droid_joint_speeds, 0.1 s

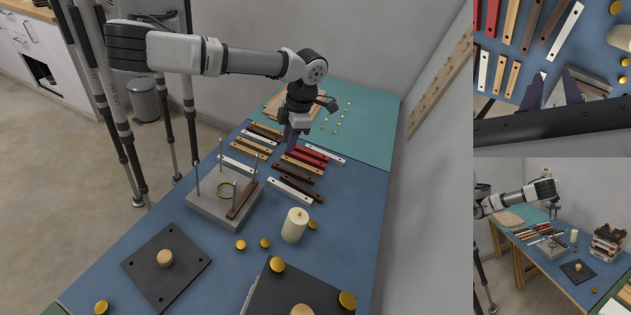R joints 39 109 -94 106 -72 82 10, 709 125 186, 0 0 -100, 82 -57 0, 30. Torso joints 653. Base. Camera 985 -347 613, -52 51 -69, 66 75 6

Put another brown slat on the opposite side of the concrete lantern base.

[-0.34, -0.07, -0.26, -0.11, -0.10, -0.18, 0.90, 0.73, 0.000, 0.000, 0.000, 0.00]
